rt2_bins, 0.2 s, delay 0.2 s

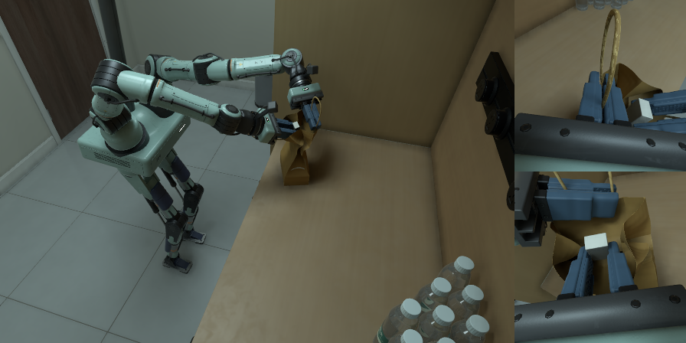R 583 -131 177, 71 56 -42, 52 -82 -23, 22. L 646 -118 204, 50 -72 -48, -84 -53 -7, 6. Camera 725 -972 801, -21 70 -68, 96 29 0

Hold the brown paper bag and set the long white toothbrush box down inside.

0 129 130 125 125 131 128 209 128 128 128 128 128 128 254
